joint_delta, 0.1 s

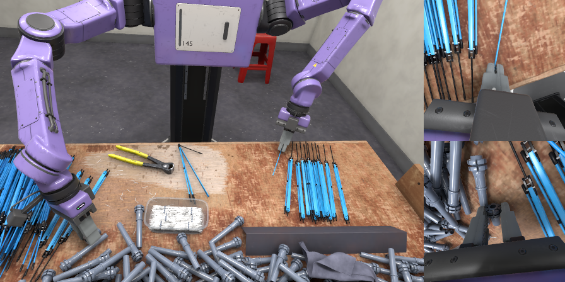R joints 91 43 69 62 -52 -63 -111, 669 -306 742, 26 24 -93, -59 -73 -35, 24. L joints 147 43 2 137 -106 -25 59, 393 252 738, 28 -16 -95, -50 -86 0, 2. Torso joints 626. Camera 987 -125 1344, -71 16 -69, 12 99 11

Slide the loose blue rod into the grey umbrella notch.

R500500500500500500500495 L562448484514608542414498
